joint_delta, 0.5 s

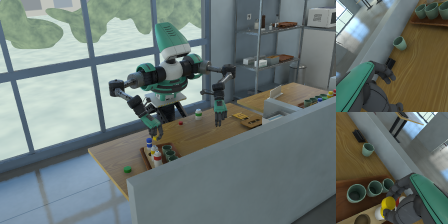R joints 112 70 -96 68 112 -61 -32, 613 -463 156, -2 3 -100, 90 43 -1, 22, tips 15 27 124, 23 64 126, 7 63 125, -10 43 56, -22 41 51. L joints 102 25 -90 85 71 -56 29, 620 -26 113, 1 1 -100, -80 60 0, 50, tips 15 -14 124, 24 -79 125, 6 -79 125, -10 -41 66, -22 -39 60. Torso joints 162. Base. Camera 1890 -1164 913, -78 48 -39, 54 84 -6

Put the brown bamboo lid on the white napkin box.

R471431510352547481414485t502515496i499492498m500495498r500500500l500500500 L487697477650429500612501t500500500i500500500m500500500r500500500l500500500 B500500500
